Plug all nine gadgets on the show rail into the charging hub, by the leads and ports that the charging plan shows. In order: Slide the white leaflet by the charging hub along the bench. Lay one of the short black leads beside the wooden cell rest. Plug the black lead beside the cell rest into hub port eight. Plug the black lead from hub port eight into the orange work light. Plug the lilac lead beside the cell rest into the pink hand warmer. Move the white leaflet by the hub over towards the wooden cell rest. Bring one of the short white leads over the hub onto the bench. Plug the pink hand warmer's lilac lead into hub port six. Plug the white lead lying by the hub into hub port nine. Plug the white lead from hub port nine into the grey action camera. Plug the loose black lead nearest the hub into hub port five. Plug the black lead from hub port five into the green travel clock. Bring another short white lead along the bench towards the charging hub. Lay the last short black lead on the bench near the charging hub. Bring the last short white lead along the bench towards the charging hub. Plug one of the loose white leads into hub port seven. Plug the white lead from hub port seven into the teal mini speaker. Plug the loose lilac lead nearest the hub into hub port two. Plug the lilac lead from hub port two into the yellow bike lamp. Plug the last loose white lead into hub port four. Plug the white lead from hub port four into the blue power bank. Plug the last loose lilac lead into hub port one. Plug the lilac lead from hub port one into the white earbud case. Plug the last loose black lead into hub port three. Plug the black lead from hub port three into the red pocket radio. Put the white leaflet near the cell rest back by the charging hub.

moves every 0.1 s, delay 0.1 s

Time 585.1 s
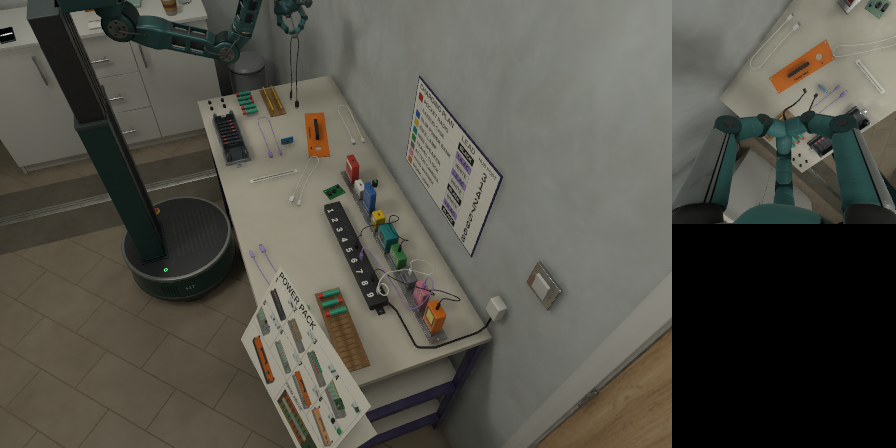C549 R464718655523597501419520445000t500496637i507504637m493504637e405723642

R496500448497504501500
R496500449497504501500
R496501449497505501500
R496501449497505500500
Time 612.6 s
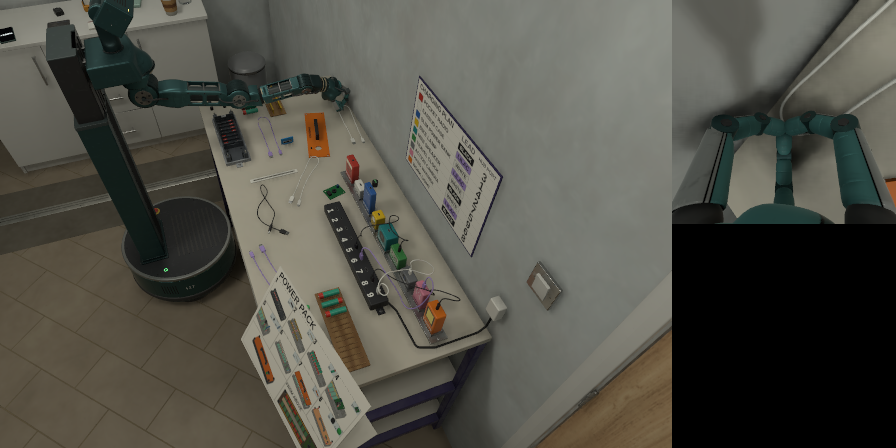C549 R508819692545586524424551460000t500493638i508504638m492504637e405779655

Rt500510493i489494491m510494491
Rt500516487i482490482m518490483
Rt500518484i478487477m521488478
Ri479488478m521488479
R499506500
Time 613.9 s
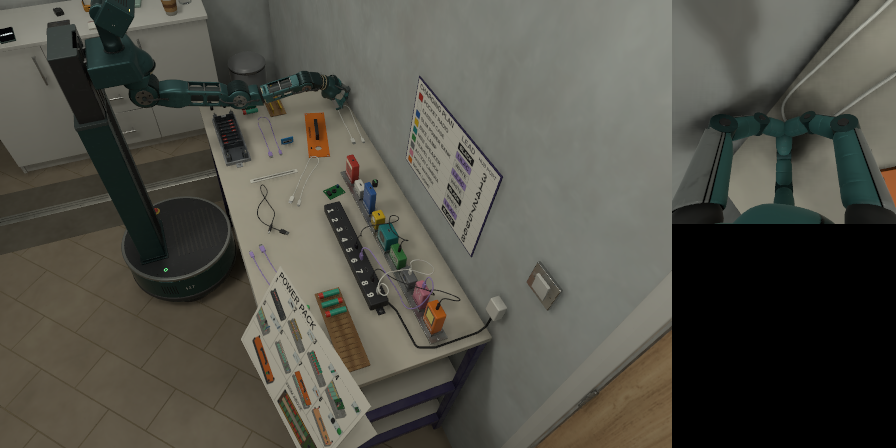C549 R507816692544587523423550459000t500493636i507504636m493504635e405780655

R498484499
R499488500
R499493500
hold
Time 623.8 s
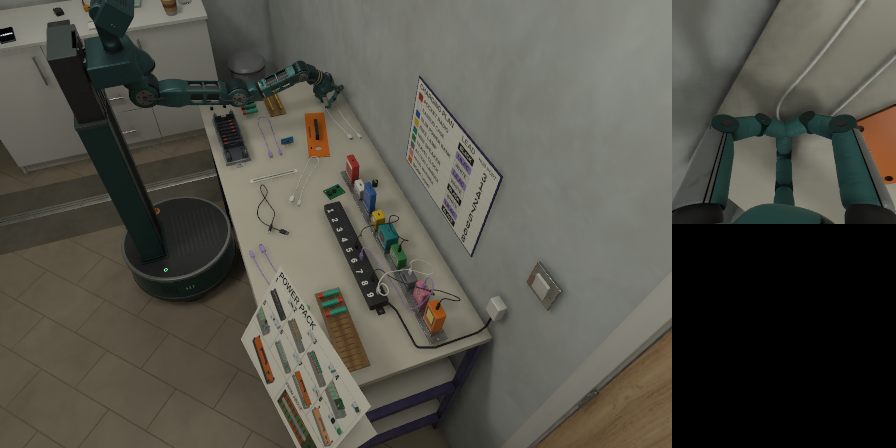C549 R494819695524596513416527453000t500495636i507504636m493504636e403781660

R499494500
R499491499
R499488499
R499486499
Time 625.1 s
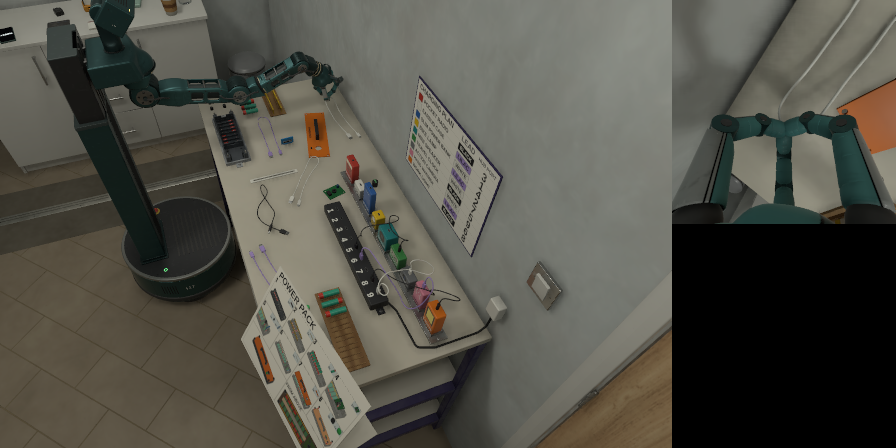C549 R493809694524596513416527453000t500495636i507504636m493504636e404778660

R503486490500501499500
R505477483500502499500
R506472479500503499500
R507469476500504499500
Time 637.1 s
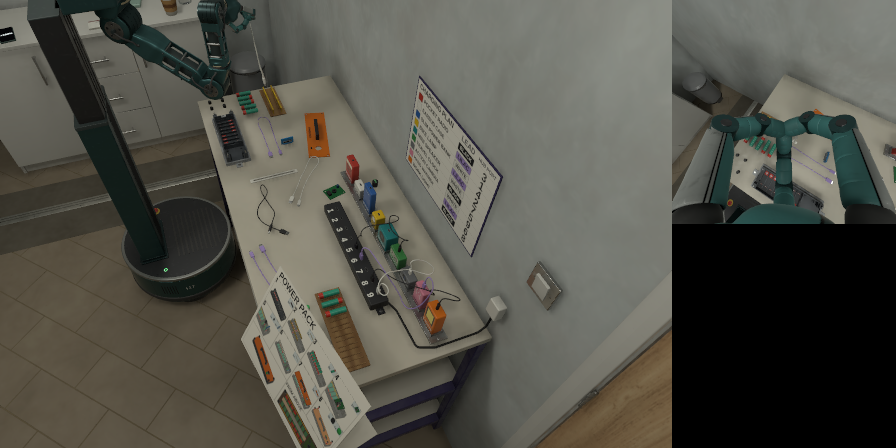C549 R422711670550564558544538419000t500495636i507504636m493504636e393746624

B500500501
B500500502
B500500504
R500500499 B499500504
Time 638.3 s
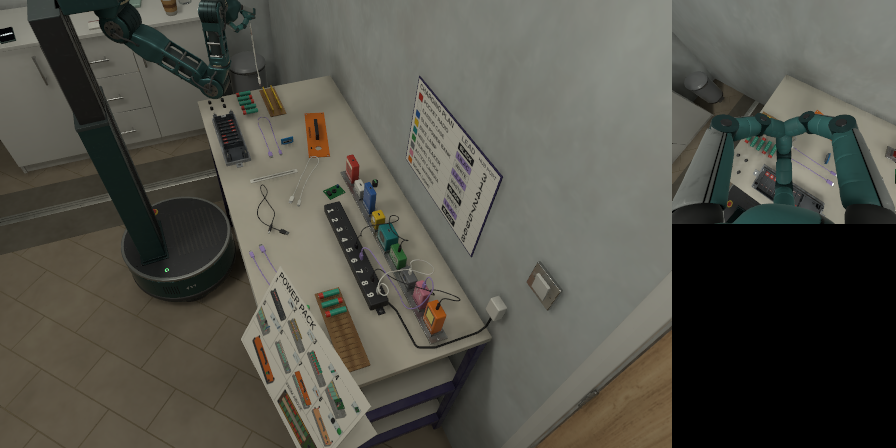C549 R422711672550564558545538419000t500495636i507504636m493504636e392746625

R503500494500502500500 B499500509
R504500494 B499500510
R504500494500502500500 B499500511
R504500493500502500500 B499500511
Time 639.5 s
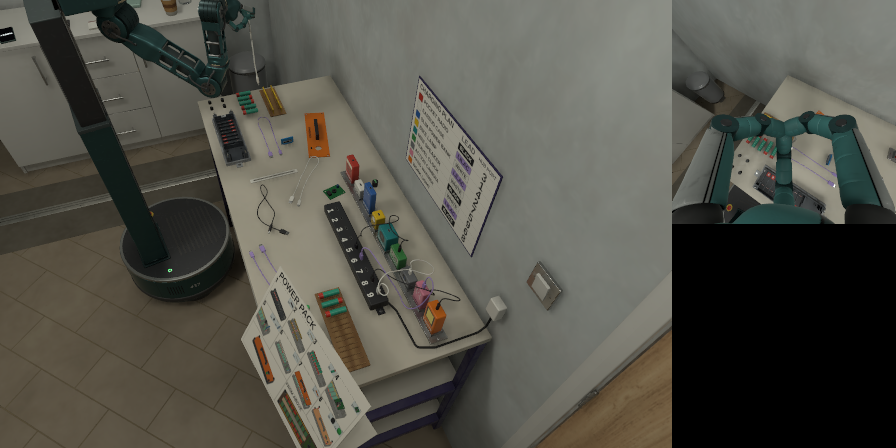C549 R422711673549564559546538420000t500495636i507504636m493504636e390746626

R506499488500503500500 B498500516
R506499488500503500500 B498500517
R506500488500503500500 B498500517
R507500488500504500500 B498500518
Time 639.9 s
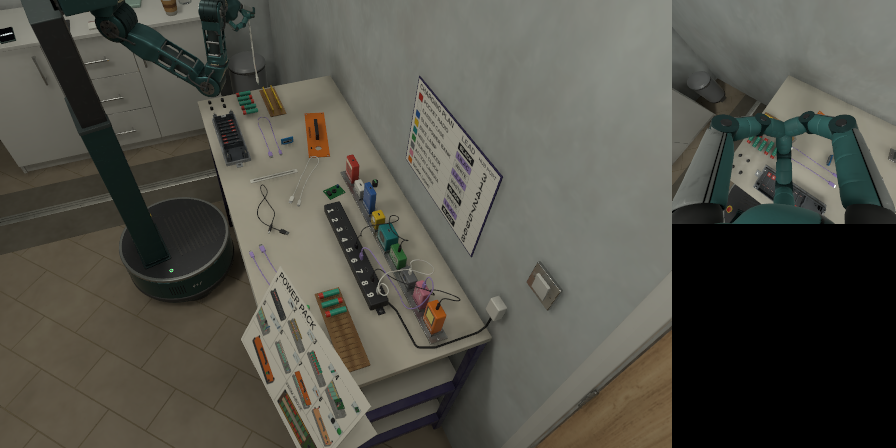C549 R421711673548564559547539420000t500495636i507504636m493504636e389746627

R507500488500504500500 B498500518
R507500487500503500500 B498500519
R507500486500503500500 B498500519
R508500486500504500500 B498500520
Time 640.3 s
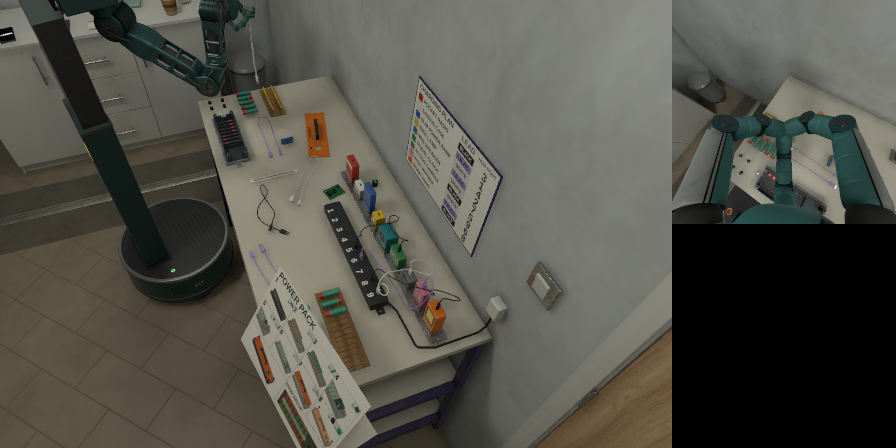C549 R421711674548564560547539421000t500495636i507504636m493504636e388746627

R508500486500504499500 B497500520
R508500486500504499500 B497500521
R508500485500504500500 B498500521
R508499485500504500500 B498500522
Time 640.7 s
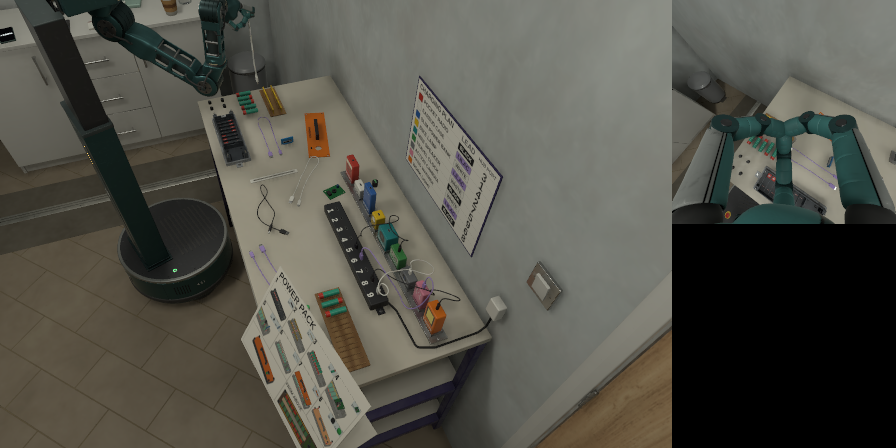C549 R421711674548564560547538421000t500495636i506504636m493504636e386746628

R509500485499504500500 B497500522
R509500484499505500500 B497500522
R508500483500505500500 B498500522
R508499483500505500500 B498500523
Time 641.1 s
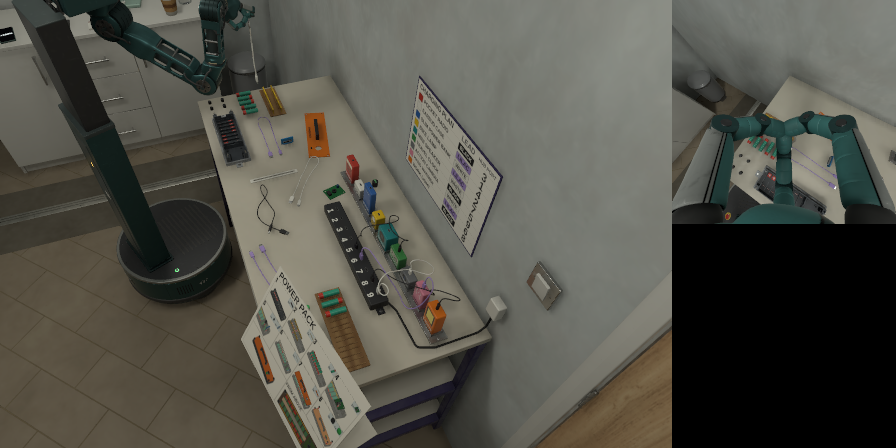C549 R421711675548564559547538420000t500495636i506504636m493504636e385745628

R509500484500504500500 B497500524
R510500484500504500500 B497500524
R509500483500505500500 B497500524
R509499482500505500500 B497500524
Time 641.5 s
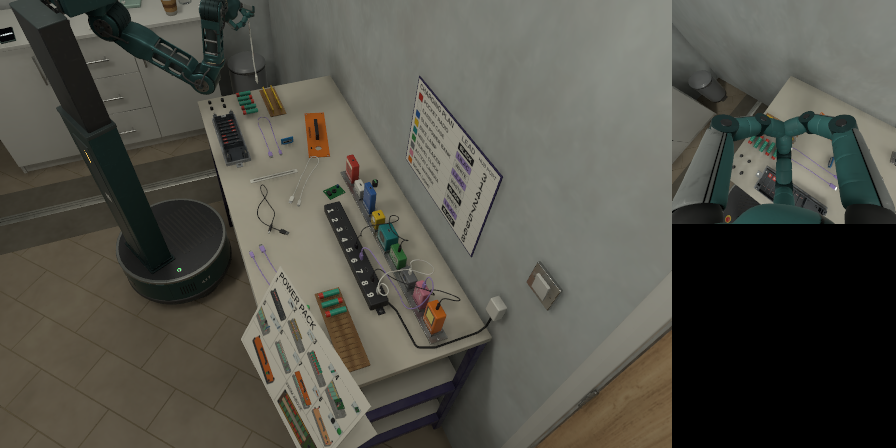C549 R421711675548564560548538421000t500495636i506504636m493504636e384745629

R510500482500505500500 B497500524
R510500482500505500500 B497500525
R510500482500505500500 B497500525
R510500482500505500500 B497500525
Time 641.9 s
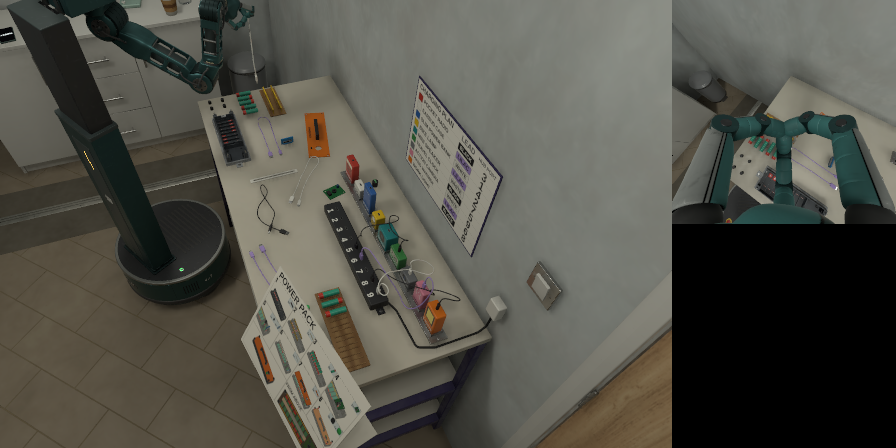C549 R420711676548564560548538421000t500495636i506504636m493504636e382744629

R510500481500505500500 B498500525
R510500481500505500500 B497500526
R511500482500505500500 B497500526
R510500482500505500500 B497500526
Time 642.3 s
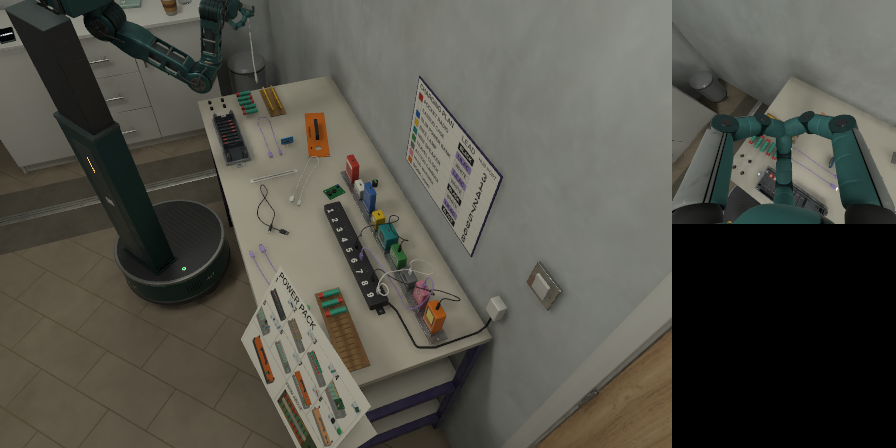C549 R420711676547564560548539421000t500495636i506504636m493504636e381744629

R510500480500505500500 B497500526
R511500480500506500500 B497500527
R511500481500506499500 B497500527
R510499481499505499500 B497500527
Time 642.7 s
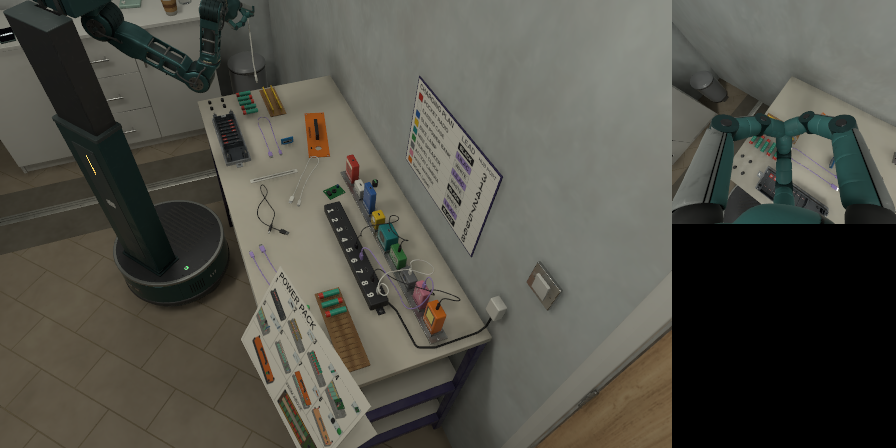C549 R420711676547564560548539421000t500495636i506504636m493504636e379743630

R511500480499505500500 B497500526
R511500480500506500500 B497500526
R511500480500506500500 B497500527
R511500480500505500500 B497500527
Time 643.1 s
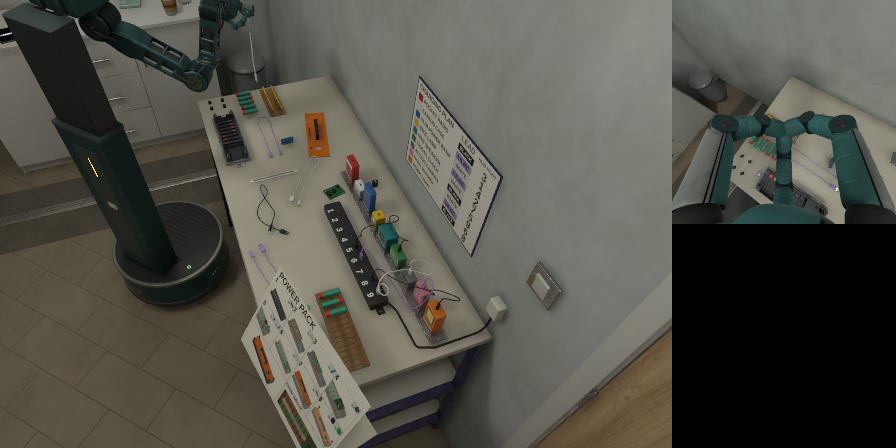C549 R420711676548564560548538421000t500495636i506504636m493504636e378743630

R511499480500505500500 B497500527
R511500480500505500500 B497500526
R510500480500506500500 B497500527
R510500480500506500500 B497500527
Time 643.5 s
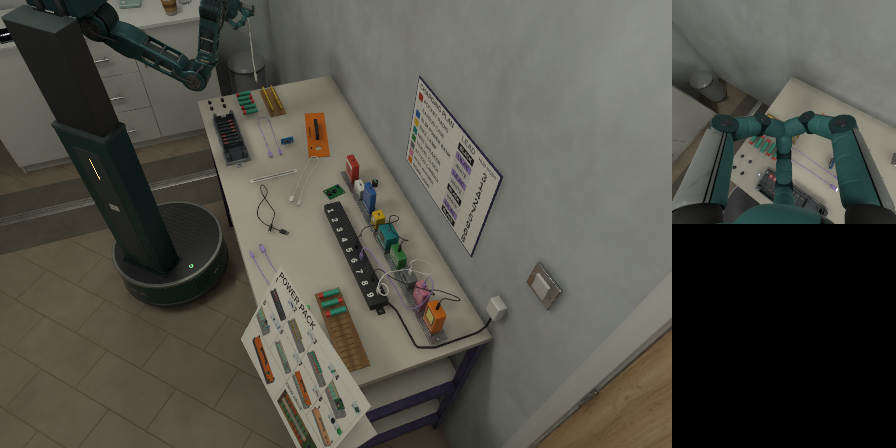C549 R420711676547564560548538421000t500495636i506504636m493504636e376742630

R511500481500505500500 B497500527
R511500481500505500500 B497500527
R511500480500506500500 B497500527
R511500480500506500500 B496500527
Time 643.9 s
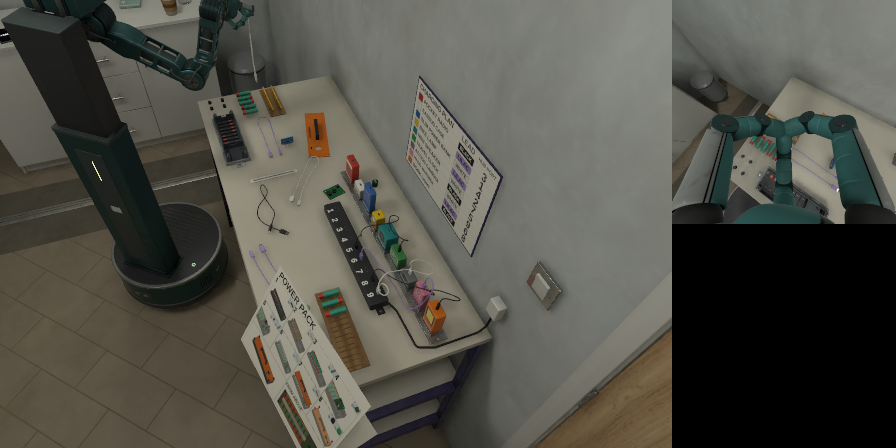C549 R420711677547564561548539421000t500495636i506504636m493504636e375742630

R511500480500505500500 B496500526
R511500480500505500500 B497500526
R511499479499506499500 B498500526
R510500481499506499500 B497500526
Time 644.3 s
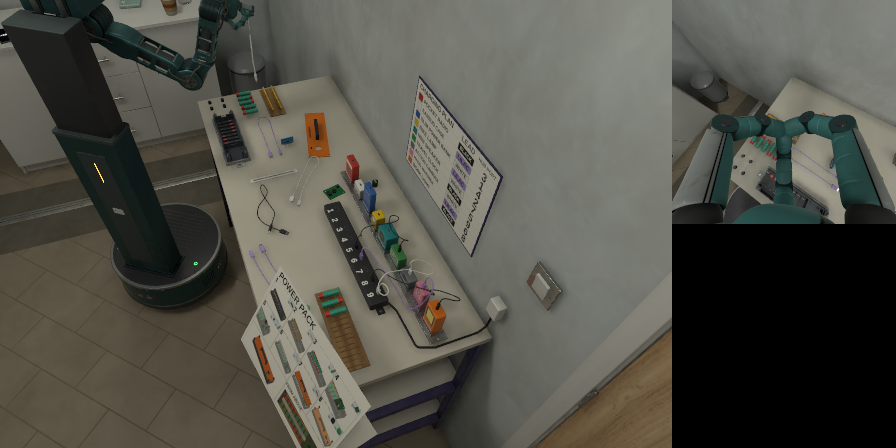C549 R420711676547564561548539421000t500495636i506504636m493504636e373741630

R510500481500505500500 B497500526
R510500481500505500500 B497500526
R511499480500505500500 B497500525
R511500481500505500500 B497500525
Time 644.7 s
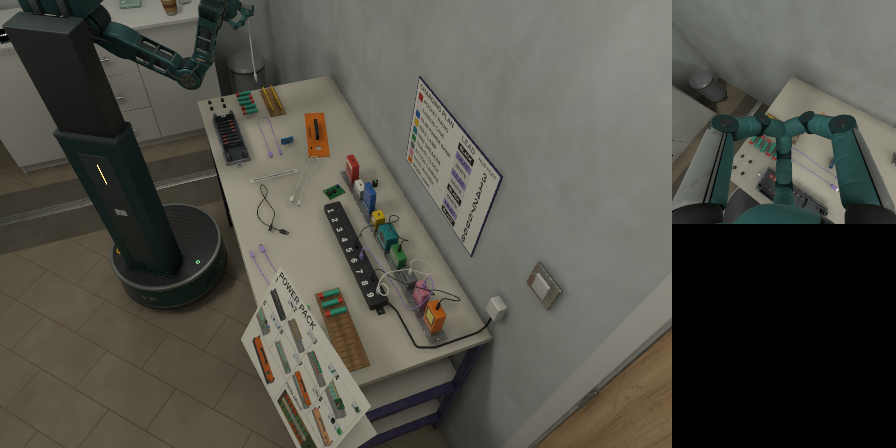C549 R420711677548564560548538421000t500495636i506504636m493504636e372740630

R511500480500505500500 B497500525
R510500482500505500500 B497500525
R510500482500505500500 B497500525
R509500482500505500500 B497500524
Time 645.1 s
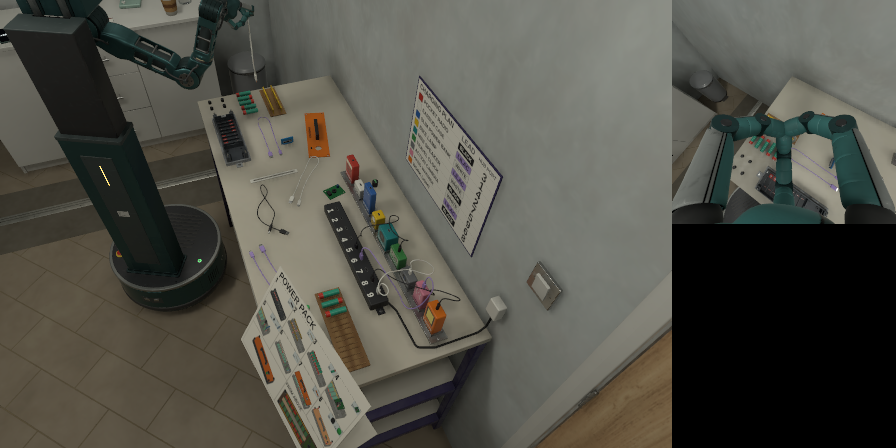C549 R420711677547564560548538421000t500495636i506504636m493504636e371740629

R510499481500505500500 B497500524
R510499481500505500500 B497500523
R510500482500505500500 B498500523
R509500483500505500500 B498500523
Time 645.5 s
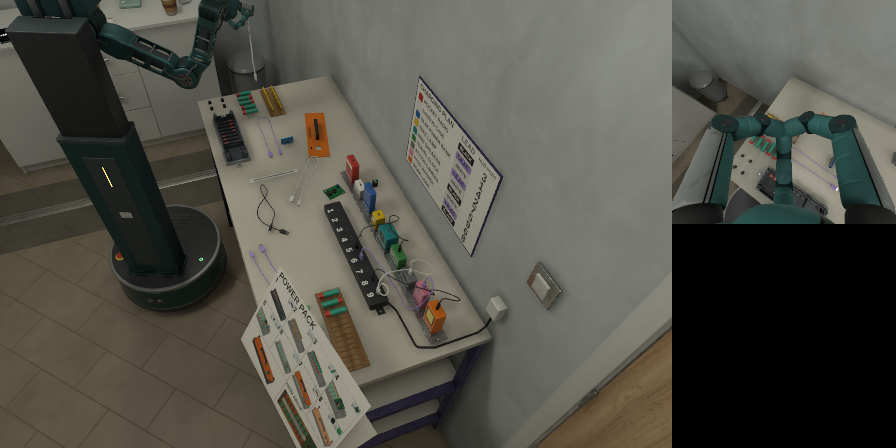C549 R420711676547564560548539421000t500495636i506504636m493504636e370739629

R509500483500505500500 B497500523
R509500483500505500500 B497500522
R509500482500505500500 B498500522
R509499483500505500500 B498500521
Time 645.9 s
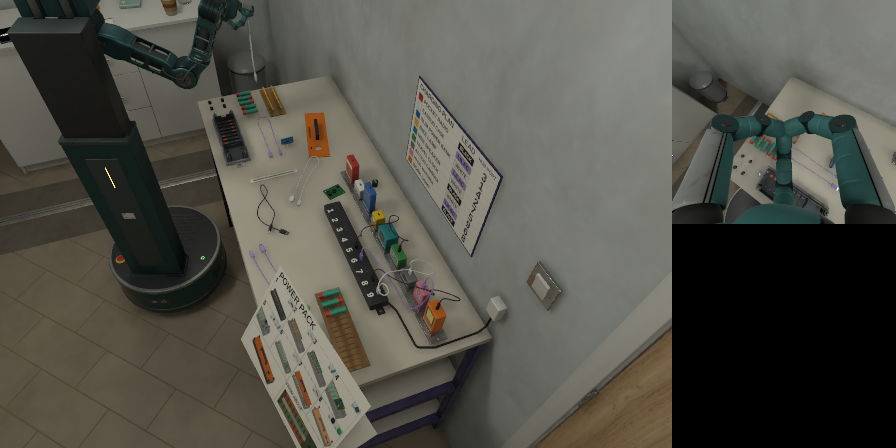C549 R420711676548564560548539421000t500495636i506504636m493504636e369739629

R509500484500504500500 B497500521
R509500484499504499500 B497500520
R509500484499504499500 B498500520
R508499484500504500500 B498500520
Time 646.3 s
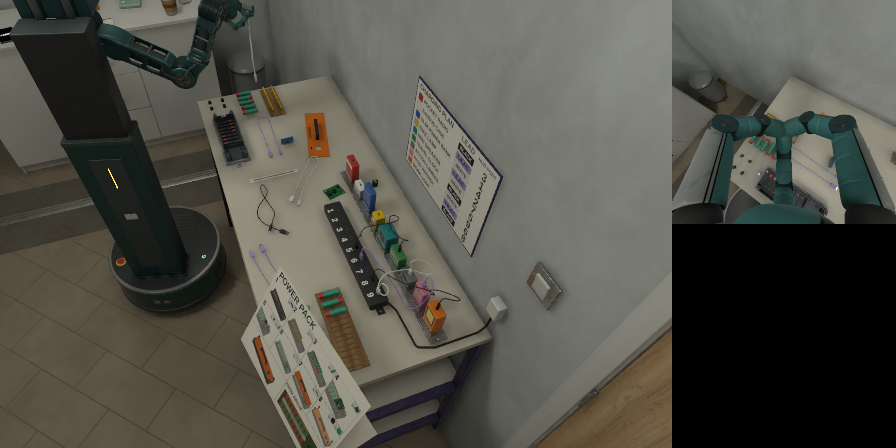C549 R420711676548564560548538421000t500495636i506504636m493504636e368738628

R508500486500504500500 B498500519
R508500486500504500500 B498500519
R508500485500504500500 B498500518
R507500485500504500500 B498500518
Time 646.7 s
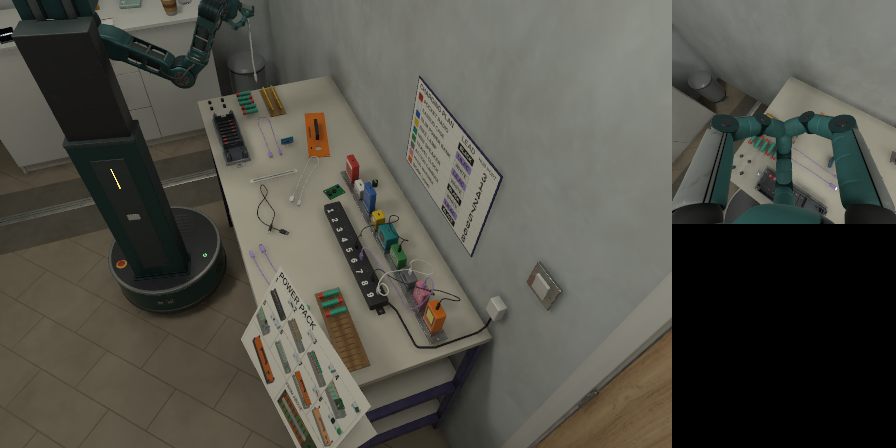C549 R420711676548564560548538421000t500495636i506504636m493504636e367738628

R507500486500504500500 B498500517
R507500487500504500500 B498500517
R507500487500504500500 B498500516
R507500487500503500500 B498500515
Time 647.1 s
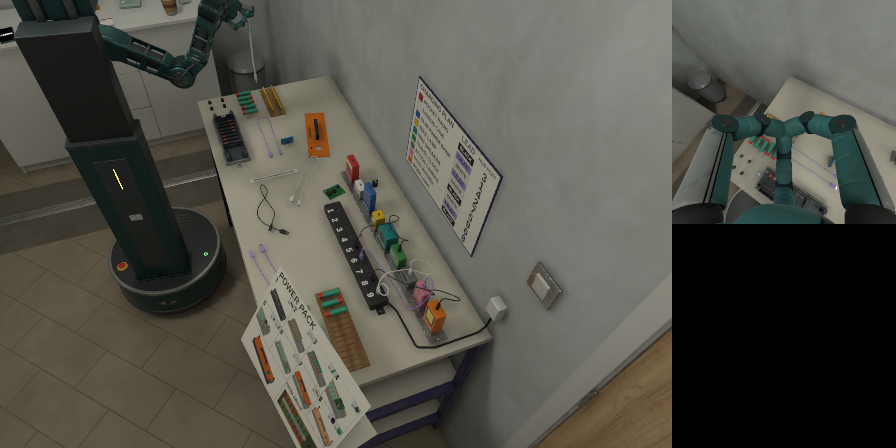C549 R420711675548564560547538421000t500495636i506504636m493504636e366737627

R507500488500503500500 B498500515
R506500488500503500500 B498500515
R506499488500503500500 B498500514
R505499489500503500500 B499500513
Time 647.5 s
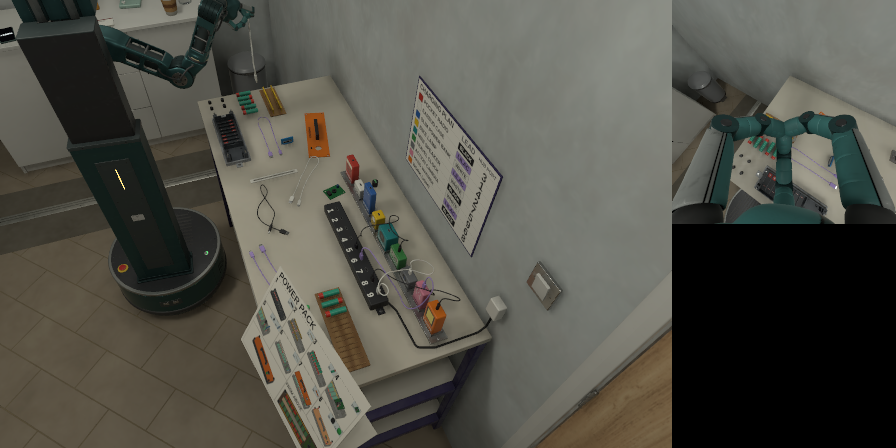C549 R421711675548564560547538421000t500495636i506504636m493504636e366737627

R505500490500503500500 B499500513
R505500490500503500500 B499500512
R506500490500503500500 B498500511
R505500490 B499500511
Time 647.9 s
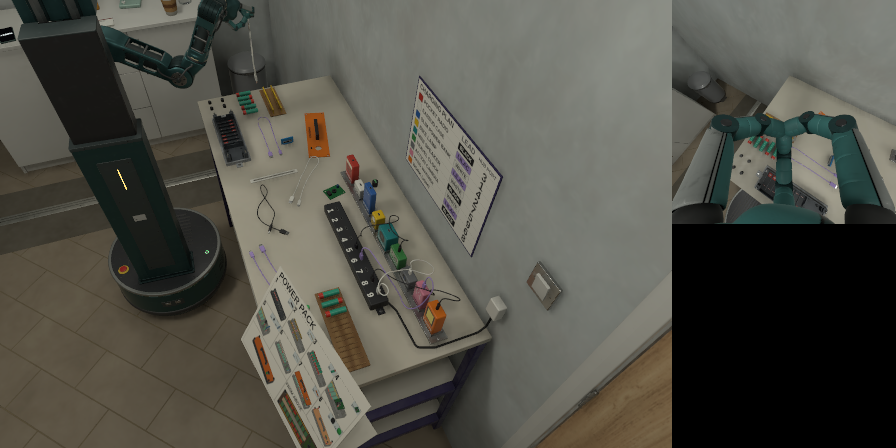C549 R421711674548564559546539420000t500495636i506504636m493504636e365737626

R505500491500502500500 B499500511
R504499492500503500500 B499500510
R504499492 B498500509
R504500492500502500500 B499500508
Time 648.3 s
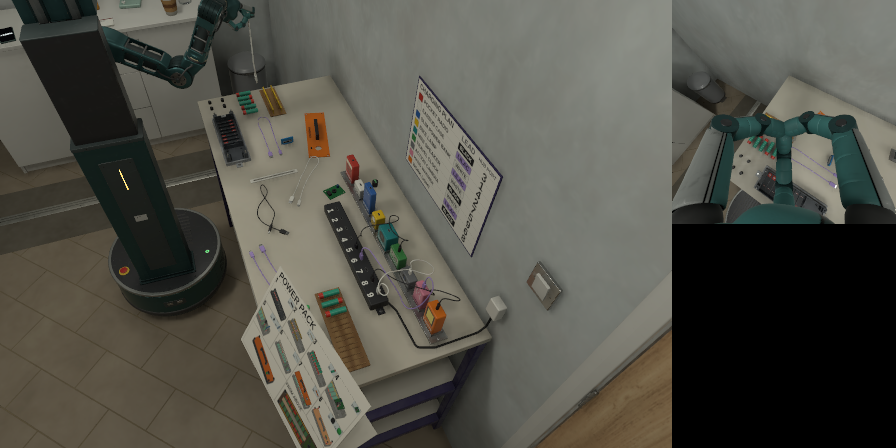C549 R421711674549564559546539420000t500495636i506504636m493504636e365736626

R504500492500502500500 B499500508
R503500493500502500500 B499500507
R503500494 B499500507
R503500495500502500500 B500500506
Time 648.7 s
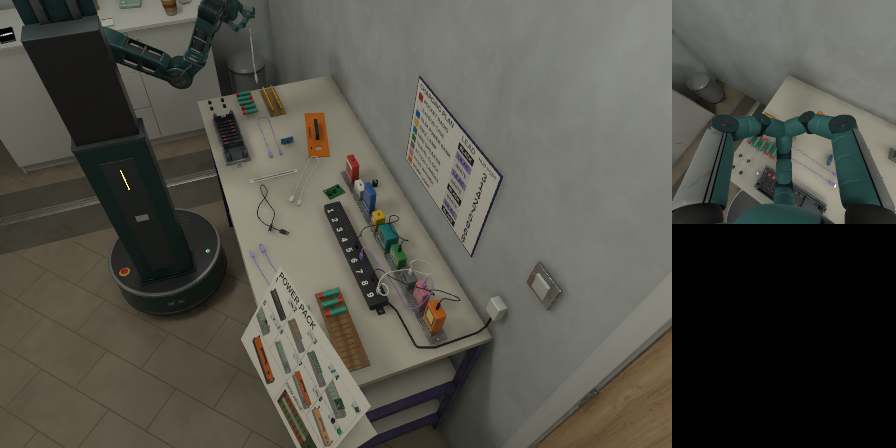C549 R421711673549564559546539420000t500495636i506504636m493504636e365736625

R503500495 B500500505
R502500496 B499500504
R502499496500501500500 B499500504
R502499496 B500500504
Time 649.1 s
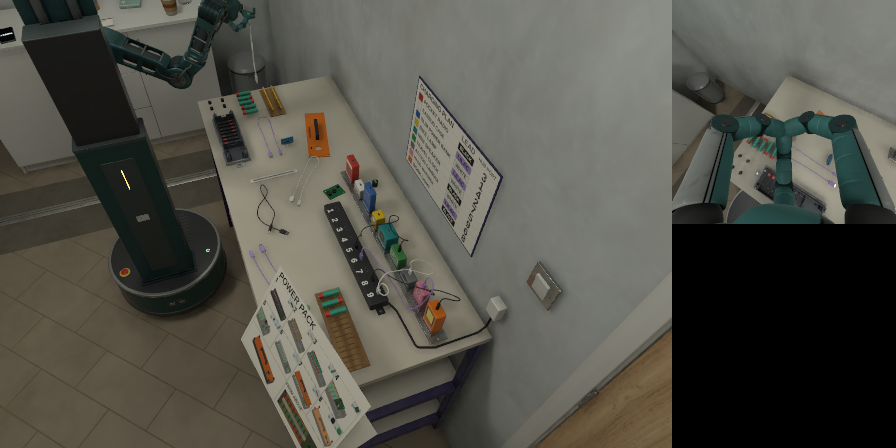C549 R422711673549564559546539420000t500495636i506504636m493504636e365736625

R501500496
R500500498 B500500502
R501500498500501499500
R502500497
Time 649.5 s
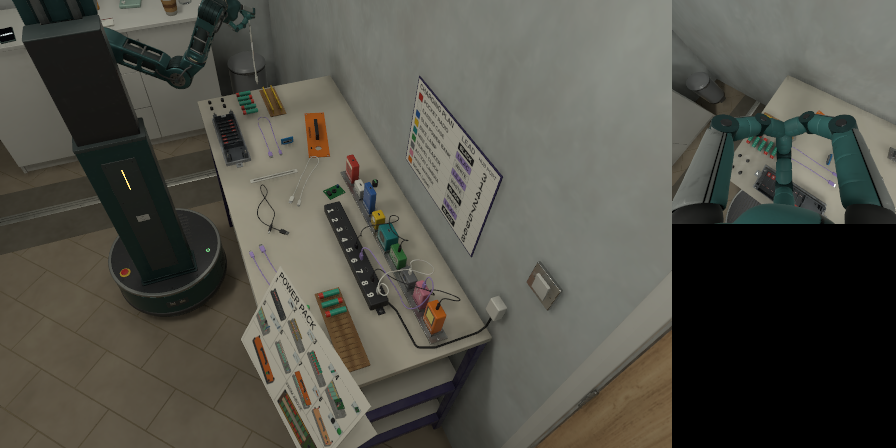C549 R422711673549564559546539420000t500495636i506504636m493504636e365736625

R501500496500501500500
R500500496 B499500500
R500499497500501500500
B498500500
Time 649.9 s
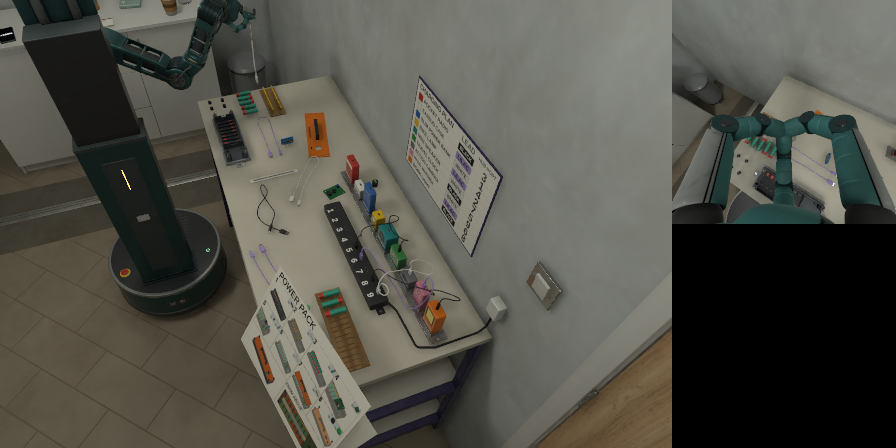C549 R422711671550564558545539419000t500495636i506504636m493504636e365736624

R499500501 B497500500
R498500503 B497500500
R498500503 B497500500
R498500504 B496500500
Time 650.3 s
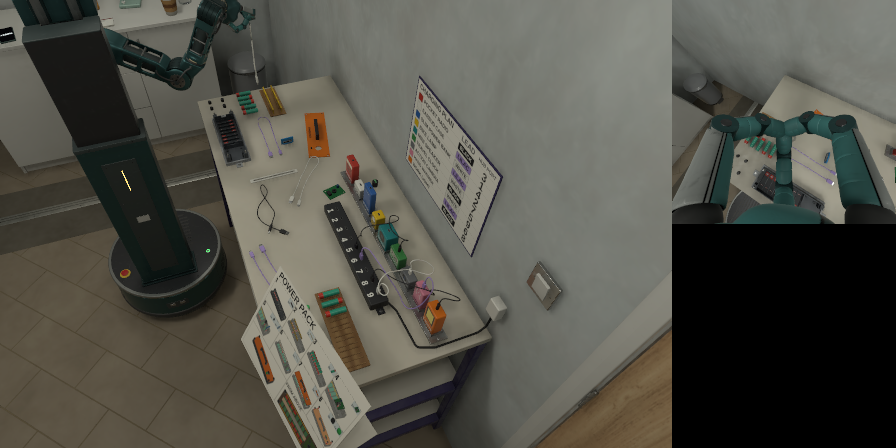C549 R422711670550564558544539419000t500495636i506504636m493504636e365737623

R498500505 B495500500
R498500505 B495500500
R498500505 B494500500
R498500506 B494500500
